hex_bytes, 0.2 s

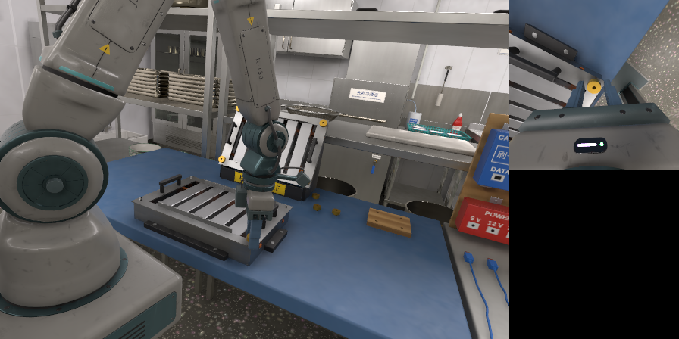R 32 339 538, 0 100 1, 12 2 -99, 36. Base. Camera 1221, 3 32 95, 99 -11 0

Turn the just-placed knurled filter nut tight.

8008008007F77FA2B5AB7800800800
